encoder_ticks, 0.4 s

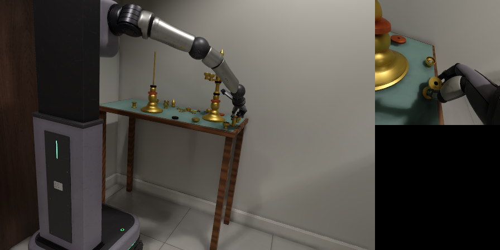R joints 64 64 64 40 5 -24 -46, 502 -535 805, 19 33 -92, 86 -51 0, 7, tips 13 24 104, 13 52 105, 5 36 59, -8 34 53. Torso joints 840. Base. Camera -823 -776 1089, 90 35 -25, 38 -92 10
2772,2774,2775,2498,2103,1776,1525,7,13,24,104,13,52,105,5,36,59,-8,34,53,840,0,0,2048

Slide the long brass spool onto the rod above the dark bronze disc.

2772,2770,2774,2490,2103,1772,1527,0,15,42,98,16,37,99,5,36,55,-8,34,49,840,0,0,2048
